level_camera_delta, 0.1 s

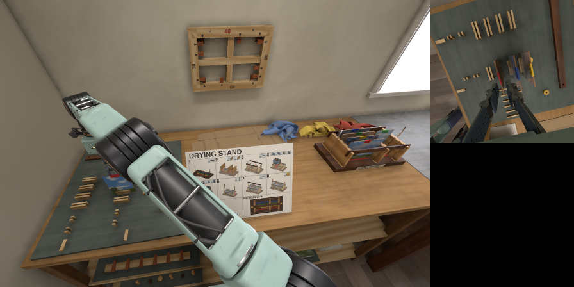R -402 564 489, 0 100 0, -16 0 99, 20. Base. Camera 746, 0 67 75, 100 0 0

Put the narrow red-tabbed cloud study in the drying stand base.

R487502494500500501500 B500500500
